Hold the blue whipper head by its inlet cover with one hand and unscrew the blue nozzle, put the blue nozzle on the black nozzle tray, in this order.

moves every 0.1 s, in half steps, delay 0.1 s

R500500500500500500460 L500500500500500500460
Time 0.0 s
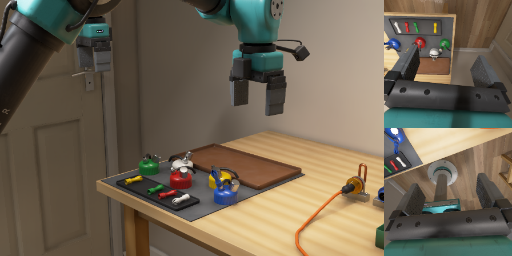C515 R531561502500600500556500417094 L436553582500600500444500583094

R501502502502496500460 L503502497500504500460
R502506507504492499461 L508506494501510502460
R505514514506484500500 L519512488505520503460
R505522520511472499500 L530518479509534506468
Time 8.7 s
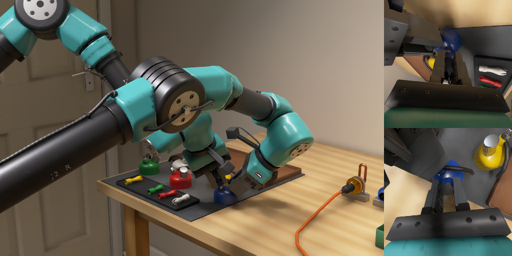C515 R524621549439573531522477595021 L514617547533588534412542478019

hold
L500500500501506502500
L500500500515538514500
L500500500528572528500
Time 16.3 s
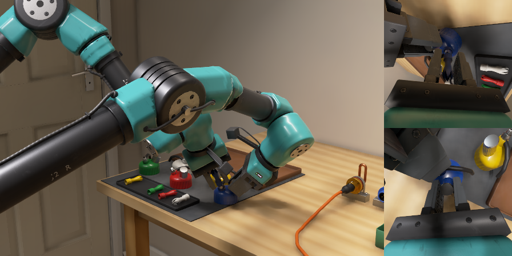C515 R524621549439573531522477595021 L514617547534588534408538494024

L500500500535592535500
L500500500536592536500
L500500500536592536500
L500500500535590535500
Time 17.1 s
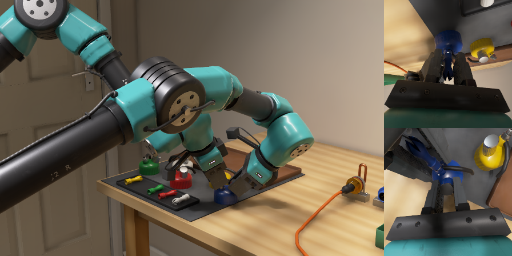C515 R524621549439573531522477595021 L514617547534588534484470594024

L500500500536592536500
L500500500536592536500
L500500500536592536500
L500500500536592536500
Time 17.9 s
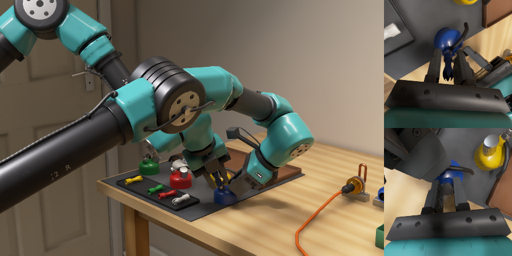C515 R524621549439573531522477595021 L514617547534588534593463501024

L500500500535590535500
L500500500536592536500
L500500500536592536500
L500500500535590535500
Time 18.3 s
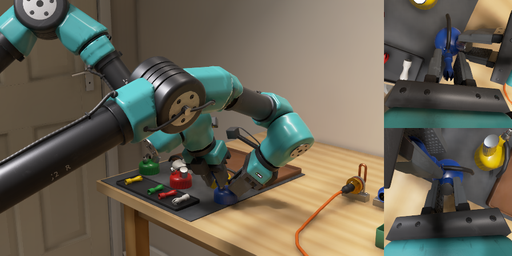C515 R524621549439573531522477595021 L514617547533588534575497434024

L500500500535592535500
L500500500536592536500
L500500500536592536500
L500500500535590533500
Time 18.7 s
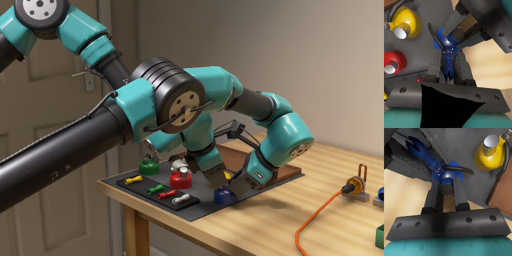C515 R524621549439573531522477595021 L514617547533588534512532406024

L502500500533588533500
L500500500521556522500
L500500500508522508500
hold
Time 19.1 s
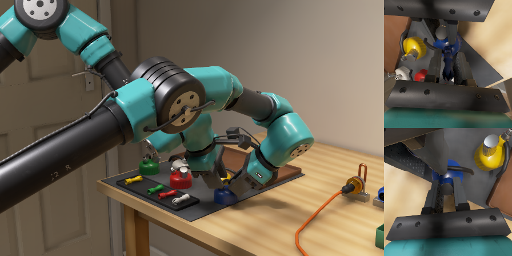C515 R524621549439573531522477595021 L514617547534588534467545417024

L500500500500498500476
L500500500500498500500
hold
hold
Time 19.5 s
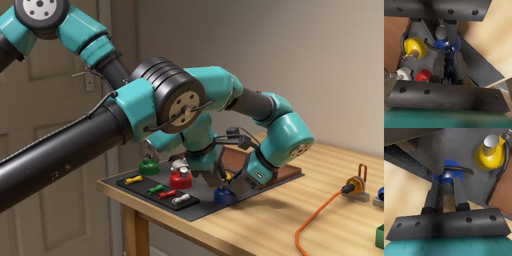C515 R524621549439573531522477595021 L514617547534588534467545417014

hold
hold
L500500500485462486500
L500500500470422470500
L500500500464408464500
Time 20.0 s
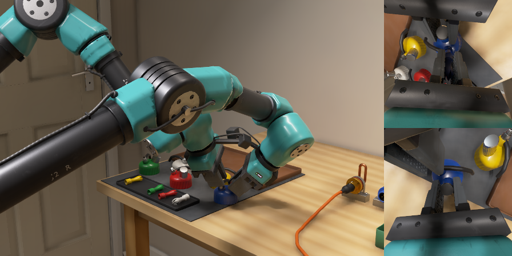C515 R524621549439573531522478595021 L514617547533588534488540409014

L500500500464408464500
L500500500465410465500
L500500500465410465500
L500500500464410464500
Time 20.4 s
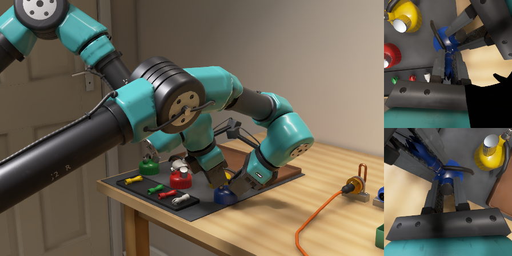C515 R524621549439573531522478595021 L514617547534588534558509419014

L500500500464408464500
L500500500464408464500
L500500500464408464500
L500500500464410464500
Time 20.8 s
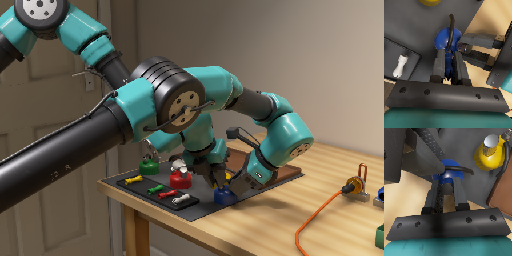C515 R524621549439573531522478595021 L514617547534588534594473478014

L500500500464408464500
L500500500464408464500
L500500500464408464500
L500500500464408464500
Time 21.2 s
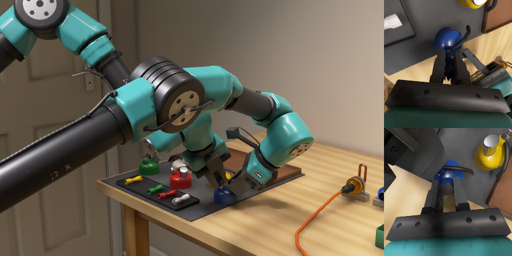C515 R524621549439573531522477595021 L514617547534588534573453549014

L500500500464408464500
L500500500464408464500
L500500500464408464500
L500500500464408464500
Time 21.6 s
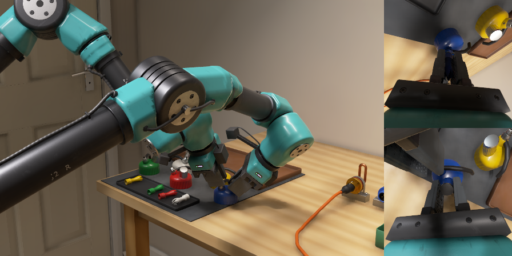C515 R524621549439573531522477595021 L514617547533588534508462592014

L500500500465410465500
L500500500465410465500
L500500500464408462500
L500500500464408464500
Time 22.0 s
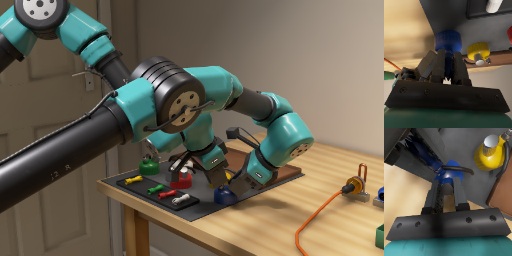C515 R524621549439573531522477595021 L514617547534588534439493579014

L500500500464408464500
L500500500464408464500
L500500500464408464500
L500500500465410465500
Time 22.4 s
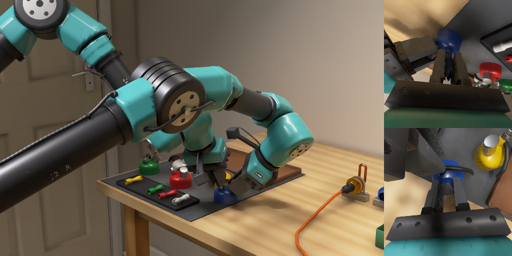C515 R524621549439573531522477595021 L514617547533588534406529518014

L500500500475436475500
L500500500490472489500
hold
hold
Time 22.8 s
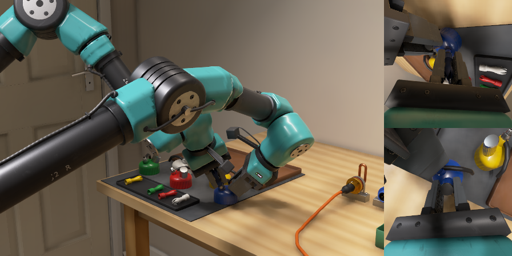C515 R524621549439573531522477595021 L514617547533588534412542478014

L500500500500500500510
hold
hold
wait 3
L500500500500502500500
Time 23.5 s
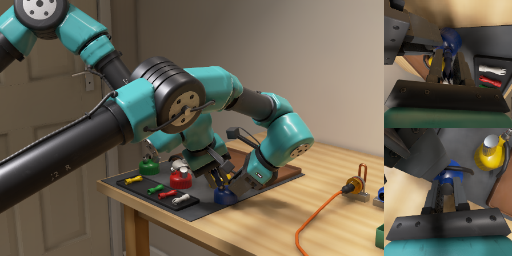C515 R524621549439573531522477595021 L514617547533588534412542478024

L500500500510528511500
L500500500525566525500
L500500500535588533500
L500500500536590536500
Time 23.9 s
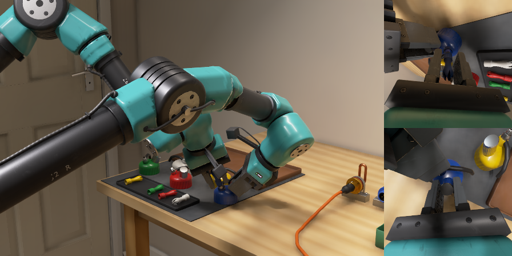C515 R524621549439573531522477595021 L514617547534588534406532513024

L500500500536592536500
L500500500536592536500
L500500500536592536500
L500500500535590535500
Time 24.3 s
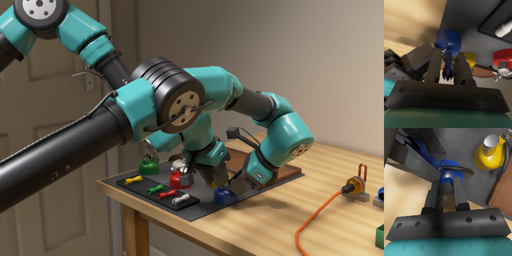C515 R524621549439573531522477595021 L514617547534588534434496575024

L500500500535592535500
L500500500535590535500
L500500500536590536500
L500500500536590536500
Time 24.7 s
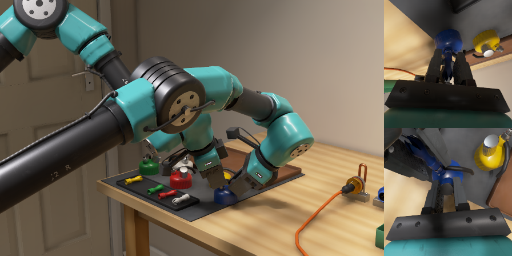C515 R524621549439573531522477595021 L514617547534588533502464593024

L500500500536594536500
L500500500535592535500
L500500500536592536500
L500500500536592536500
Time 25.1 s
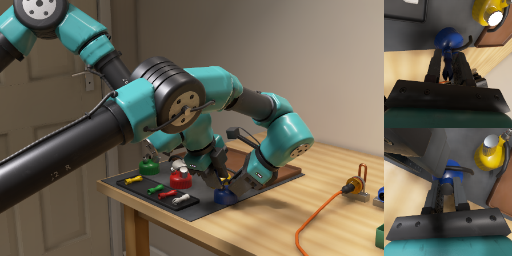C515 R524621549439573531522477595021 L514617547534588533569453555024

L500500500536592536500
L500500500535590535500
L500500500535592535500
L500500500536594536500
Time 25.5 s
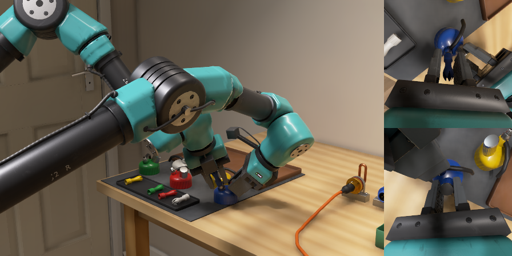C515 R524621549439573531522477595021 L514617547533588534594471484024

L500500500537590534500
L500500500536592536500
L500500500535592535500
L500500500535594535500
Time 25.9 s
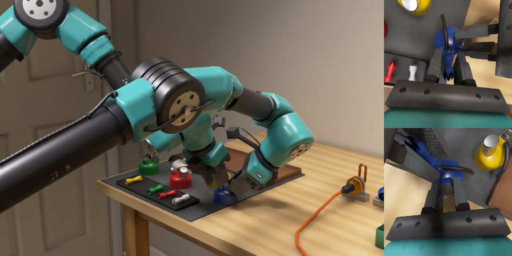C515 R524621549439573531522477595021 L514617547533588534563506422024

L500500500536592536500
L500500500536592536500
L502500500536592536500
L502500500528574528500
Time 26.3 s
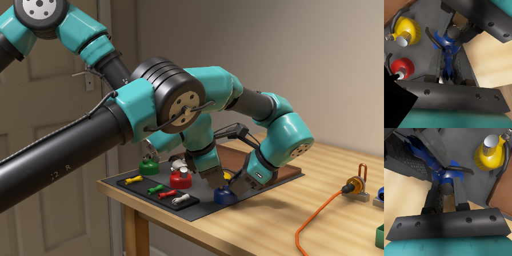C515 R524621549439573531522477595021 L514617547534588534494538408024

L500500500515538514500
hold
hold
L500500500500500500476
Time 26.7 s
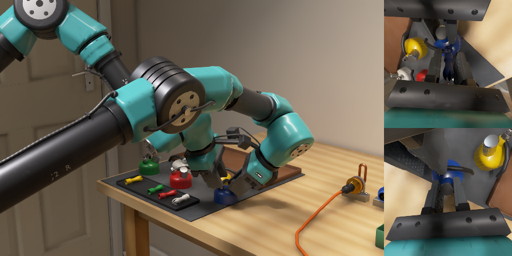C515 R524621549439573531522477595021 L514617547534588534467545417024

hold
hold
hold
hold
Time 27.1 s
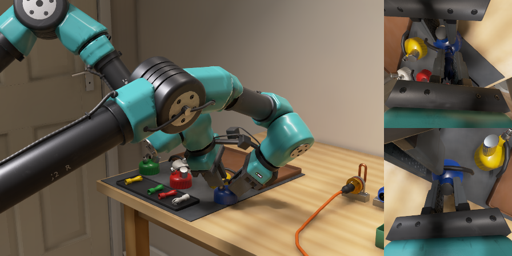C515 R524621549439573531522477595021 L514617547534588534467545417014

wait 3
L500500500485460486500
L500500500468422470500
L500500500464408464500
L500500500465410467500
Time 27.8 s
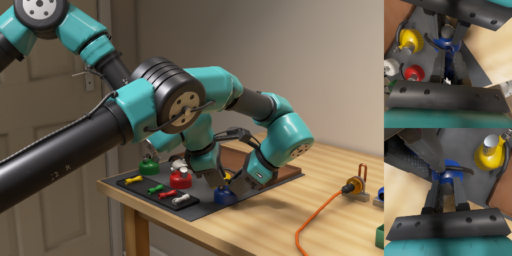C515 R524621549439573531522478595021 L514617547534588534506534406014

L500500500464408464500
L500500500464408464500
L500500500464408464500
R500502500500498500500 L500500500464408464500
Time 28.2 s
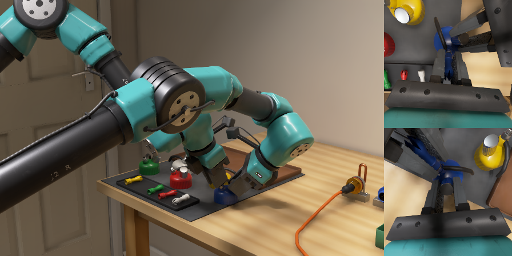C515 R524621549439573531522478595021 L514617547533588534572500430014

L500500500464410464500
L500500500465410465500
L500500500464408464500
L500500500464408464500
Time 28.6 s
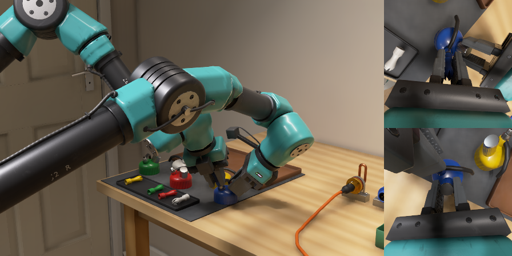C515 R524621549439573531522477595021 L514617547533588534594466496014

L500500500464410464500
L500500500464410462500
L500500500464410464500
L500500500464410464500
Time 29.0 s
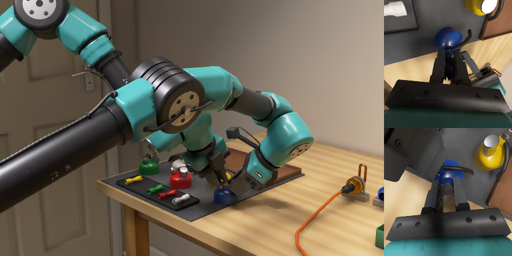C515 R524621549439573531521477595021 L514617547534588534560452564014

L500500500464406462500
L500500500464408464500
L500500500464408464500
L500500500464408464500
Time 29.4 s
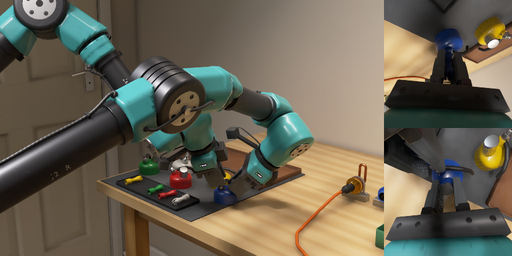C515 R524621549439573531521477595021 L514616547533588534490468594014

L500500500465408465500
L500500500465410465500
L500500500464410462500
L500500500464408464500
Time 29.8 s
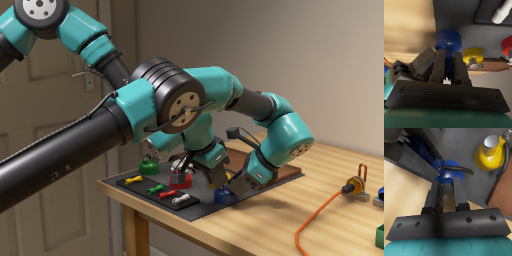C515 R524621549439573531521477595021 L514616547534588534426503567014

L500500500465408465500
L500500500465410465500
L500500500464410464500
L500500500475436475500
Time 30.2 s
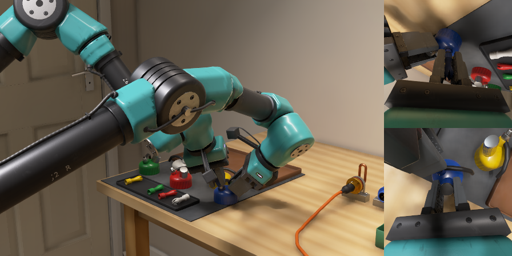C515 R524621549439573531521477595021 L514616547534588534407536500014

L500500500490474489500
L500500500499494498500
hold
L500500500500500500510
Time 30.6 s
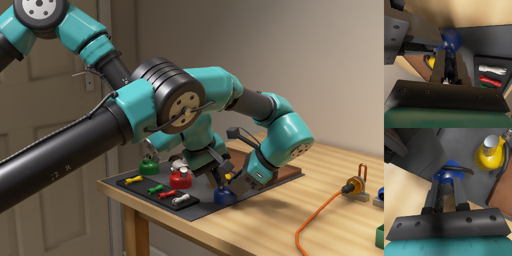C515 R524621549439573531521477595021 L514616547534588534412542478014

hold
hold
hold
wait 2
L500500500500502500500
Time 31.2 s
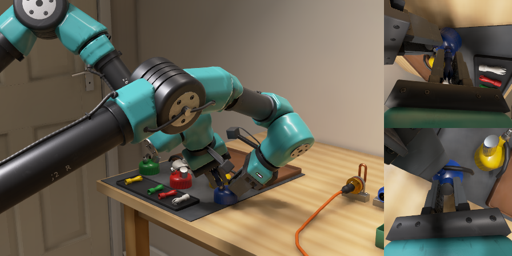C515 R524621549439573531521477595021 L514616547534588534412542478024

L500500500510528511500
L500500500525564525500
L500500500533584533500
L500500500536590536500
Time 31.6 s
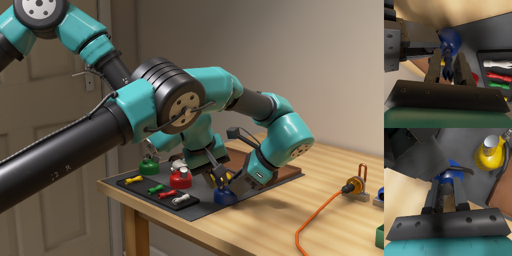C515 R524621549439573531521477595021 L514616547534588534406532512024

L500500500536590536500
L500500500535590535500
L500500500535592535500
L500500500535590533500
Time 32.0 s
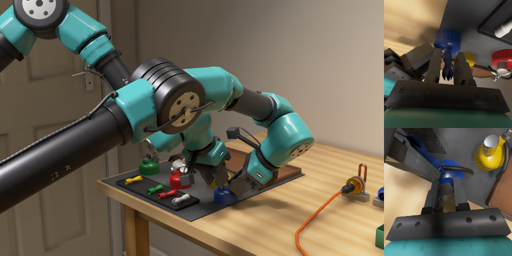C515 R524621549439573531521477595021 L514616547534588534434497575024

L500500500535590533500
L500500500535590535500
L500500500535588535500
L500500500536590536500
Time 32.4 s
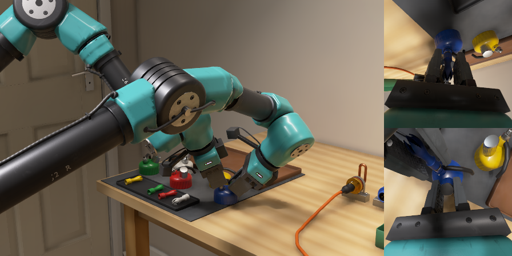C515 R524621549439573531521477595021 L514616547534588533499465594024

L500500500536592536500
L500500500535590535500
L500500500535590535500
L500500500535590533500
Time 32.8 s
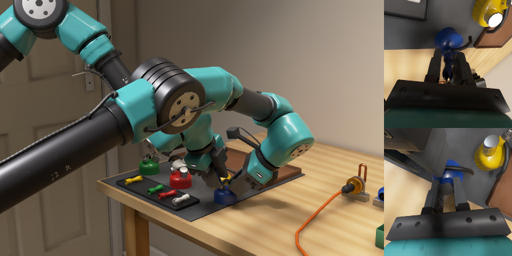C515 R524621549439573531521477595021 L514616547533588534566453558024

L500500500537592534500
L500500500536592536500
L500500500535590535500
L500500500535590535500
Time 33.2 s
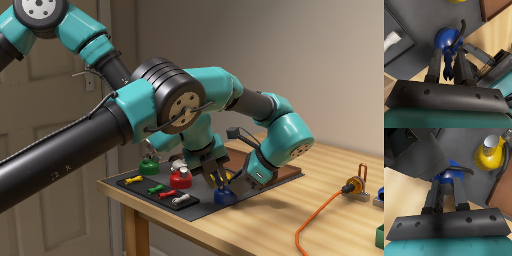C515 R524621549439573531521477595021 L514616547534588534594469488024

L500500500535590535500
L500500500536592536500
L500500500535590533500
L500500500535590533500
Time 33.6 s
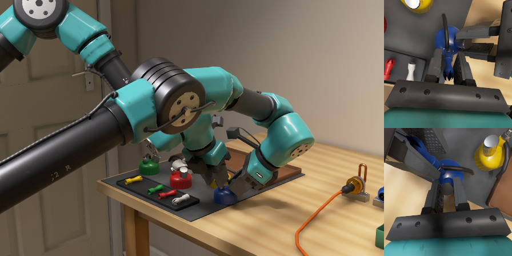C515 R524621549439573531521477595021 L513616547533588534567503425024

L502500500535590535500
L500500500536590536500
L500500500536590536500
L500500500528574528500
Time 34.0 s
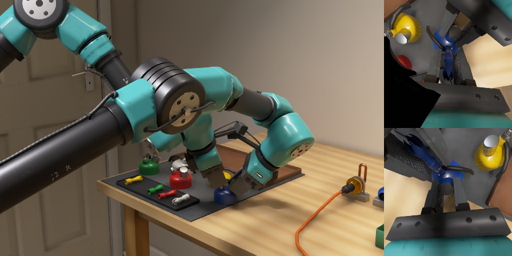C515 R524621549439573531521477595021 L513616547533588534500536407024

L500500500513538514500
hold
hold
L500500500500498500476
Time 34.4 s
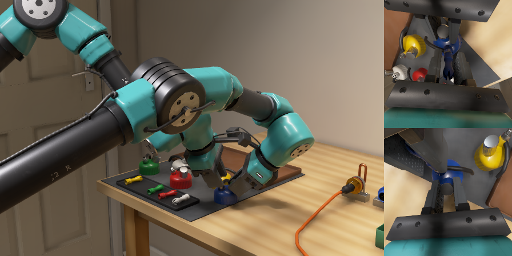C515 R524621549439573531521477595021 L514616547534588534473543414024

hold
L502500500500500500500
L502500500
hold
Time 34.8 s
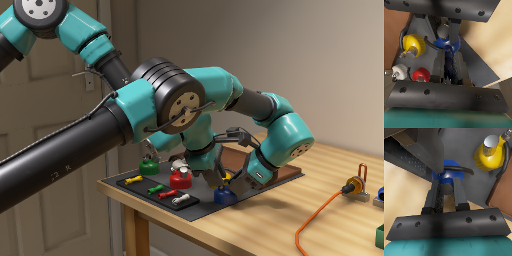C515 R525621549439573531521477595021 L514616547533588534474543414014

hold
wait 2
L500500500485462484500
L500500500470424470500
L500500500465410465500
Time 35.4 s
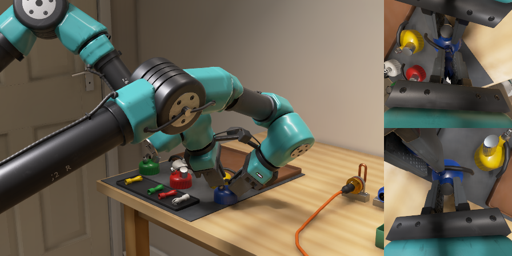C515 R525621549439573531521477595021 L513616547533588534504535406014

L502500500465410465500
L502500500464410464500
L500500500465410465500
L500500500465410465500
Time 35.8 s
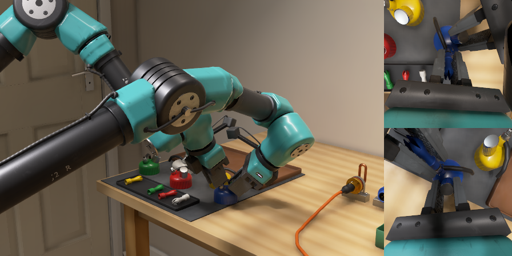C515 R525621549439573531522478595021 L514616547533588534569502428014

L500500500464410464500
L500500502464410464500
L500500502464408464500
L500500500465410465500
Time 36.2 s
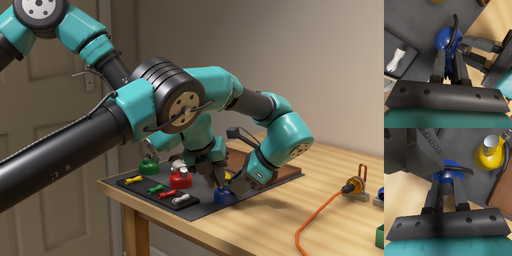C515 R524621549439573531522478595021 L514616547534588534594467491014

R500502498 L500498500465408465500
L500498502464408464500
L500498502464410464500
L500500502465410465500
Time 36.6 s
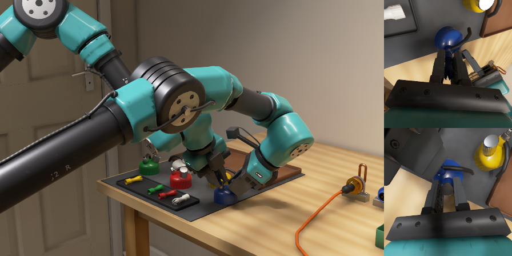C515 R524621549439573531522478595021 L514616547534588534564453561014

L498500500465410465500
L498498500465410465500
L498498500464410464500
L498498500464408464500
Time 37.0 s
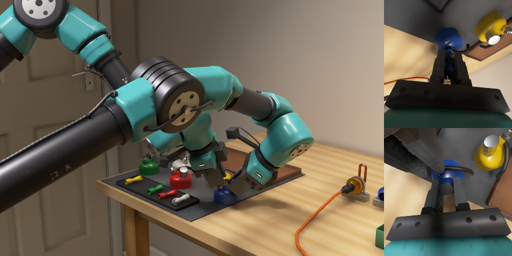C515 R524621549439573531522477595021 L514616547534588534497465594014

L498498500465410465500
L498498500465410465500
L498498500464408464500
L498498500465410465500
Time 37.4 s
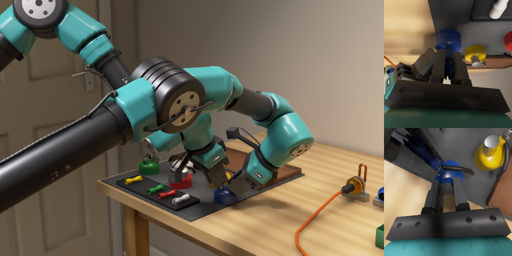C515 R524621549439573531521477595021 L514616547534588534431499572014

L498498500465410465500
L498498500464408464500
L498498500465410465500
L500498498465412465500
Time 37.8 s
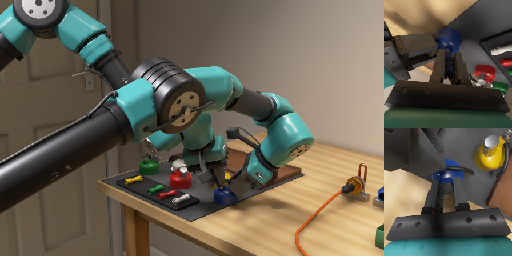C515 R524621549439573531521477595021 L513616547534588534406533508014

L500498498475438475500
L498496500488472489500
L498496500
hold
